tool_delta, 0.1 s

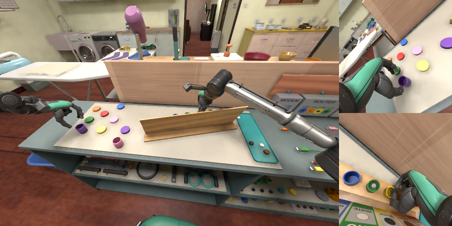R 144 384 426, 0 100 -8, 4 8 100, 5, tips 18 32 106, 19 60 108, 6 45 63, -10 42 56, -22 41 51. L -459 373 365, -1 100 0, -20 0 -98, 47, tips 15 -16 124, 24 -78 126, 6 -77 125, -10 -41 66, -22 -39 59. Base. Head 12 34. Camera 463, -2 68 73, 100 3 0

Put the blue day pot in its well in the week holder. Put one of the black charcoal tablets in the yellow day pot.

R500501504500500500495t501506497i501494498m500500500r500500500l500500500 L500500506500500500501t500500500m500501500r500499500l500500500 B500500500
